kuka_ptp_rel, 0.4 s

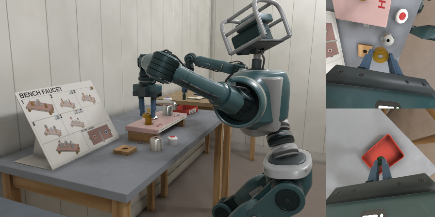R joints 108 64 -96 69 -96 91 -140, 534 -524 143, 22 -15 -97, -59 -81 -1, 9. L joints 127 46 -112 108 -64 88 142, 417 199 153, -1 0 -100, -100 8 1, 41. Torso joints 256. Base. Camera -166 1305 434, 41 -89 -20, -91 -42 0

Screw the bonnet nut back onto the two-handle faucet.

R: GRIP(0.4)
L: PTP_REL {A1 -2.14, A2 -16.72, A3 3.20, A4 -15.61, A5 4.36, A6 0.66, A7 7.56}
L: GRIP(1.2)
